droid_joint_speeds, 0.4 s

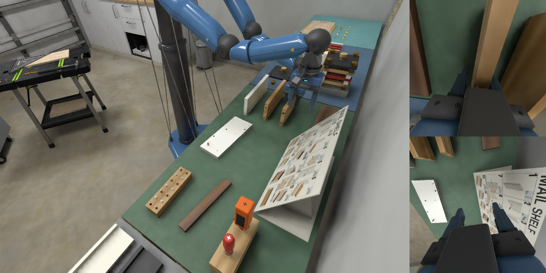R joints 1 52 57 0 -108 -93, 708 -227 1063, 3 -1 -100, 100 3 3, 66. L joints -17 39 43 0 -83 -72, 623 46 849, 0 0 -100, -100 0 0, 44. Torso joints 742. Base. Camera 813 -951 1557, -44 56 -70, 82 57 -7

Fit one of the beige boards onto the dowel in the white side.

[0.00, 0.00, 0.00, 0.00, 0.00, 0.00, 0.30, 0.00, 0.01, -0.03, 0.00, 0.02, 0.00, 0.96, 0.000, 0.000, 0.000, 0.000]
